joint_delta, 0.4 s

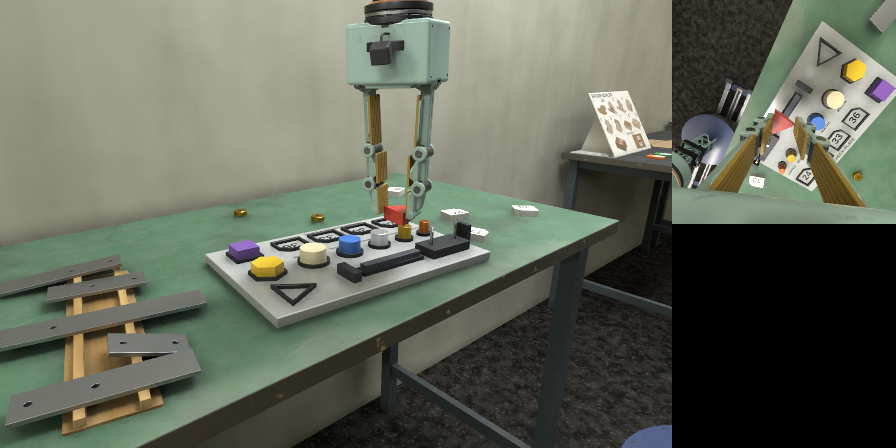R joints 31 38 98 0 46 -52, 701 -402 976, -3 1 -100, 36 -93 -2, 41. Torso joints 107. Base. Camera 1178 78 1153, -58 -76 -31, -80 61 0

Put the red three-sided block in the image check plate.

R467576338501568495488
